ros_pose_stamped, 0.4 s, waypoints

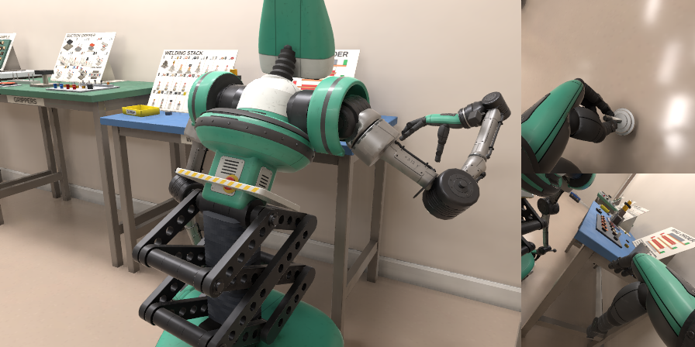R 463 -311 748, 0 43 -90, 0 90 43, 96, tips 15 -12 123, 21 106 124, 4 106 125, -13 107 122, -28 104 102. L 131 391 74, 11 -8 -99, 82 -56 14, 0, tips 15 -38 124, 16 -56 125, 6 -44 68, -10 -40 60, -21 -40 54. Base. Camera -782 -673 1049, 76 58 -30, 61 -79 -1
right_pose: {position: {x: 0.4630, y: -0.3110, z: 0.7480}, orientation: {x: 0.000, y: -0.975, z: -0.220, w: 0.000}}
right_gripper: {position: 0.0960}
right_thumb: {thumb_x: 0.0150, thumb_y: -0.0121, thumb_z: 0.1231}
right_index: {index_x: 0.0211, index_y: 0.1057, index_z: 0.1242}
right_middle: {middle_x: 0.0040, middle_y: 0.1063, middle_z: 0.1253}
right_ring: {ring_x: -0.0125, ring_y: 0.1067, ring_z: 0.1216}
right_little: {little_x: -0.0281, little_y: 0.1044, little_z: 0.1022}
left_pose: {position: {x: 0.1313, y: 0.3914, z: 0.0737}, orientation: {x: 0.883, y: 0.464, z: 0.032, w: 0.061}}
left_gripper: {position: 0.0000}
left_thumb: {thumb_x: 0.0147, thumb_y: -0.0375, thumb_z: 0.1242}
left_index: {index_x: 0.0161, index_y: -0.0557, index_z: 0.1254}
left_middle: {middle_x: 0.0063, middle_y: -0.0438, middle_z: 0.0683}
left_ring: {ring_x: -0.0099, ring_y: -0.0399, ring_z: 0.0602}
left_little: {little_x: -0.0209, little_y: -0.0397, little_z: 0.0544}
base: {forward: 0.0000, left: 0.0000, turn_left: 0.000}

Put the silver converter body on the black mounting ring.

right_pose: {position: {x: 0.4629, y: -0.3108, z: 0.7480}, orientation: {x: 0.000, y: -0.975, z: -0.220, w: 0.000}}
right_thumb: {thumb_x: 0.0149, thumb_y: -0.0120, thumb_z: 0.1231}
right_index: {index_x: 0.0211, index_y: 0.1056, index_z: 0.1242}
right_middle: {middle_x: 0.0039, middle_y: 0.1063, middle_z: 0.1253}
right_ring: {ring_x: -0.0126, ring_y: 0.1067, ring_z: 0.1216}
left_pose: {position: {x: 0.1316, y: 0.3911, z: 0.0806}, orientation: {x: 0.883, y: 0.464, z: 0.033, w: 0.062}}
left_thumb: {thumb_x: 0.0187, thumb_y: -0.0633, thumb_z: 0.1128}
left_index: {index_x: 0.0210, index_y: -0.0319, index_z: 0.1140}
left_middle: {middle_x: 0.0063, middle_y: -0.0438, middle_z: 0.0643}
left_ring: {ring_x: -0.0099, ring_y: -0.0409, ring_z: 0.0579}
left_little: {little_x: -0.0212, little_y: -0.0406, little_z: 0.0517}
